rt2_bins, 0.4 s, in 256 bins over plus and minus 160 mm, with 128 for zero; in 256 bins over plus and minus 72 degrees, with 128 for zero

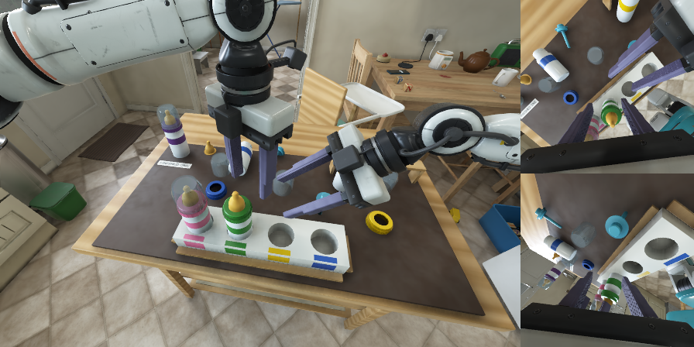R 409 -56 981, 11 72 -69, -95 -12 -29, 69. L 410 18 1024, -1 0 -100, -69 -72 1, 66. Base. Head 0 46. Camera 151 0 1308, 70 0 -72, 0 -100 0

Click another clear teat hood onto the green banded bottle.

0 173 63 146 86 114 173 112 181 89 99 128 127 151 113 128 128 128 128 128
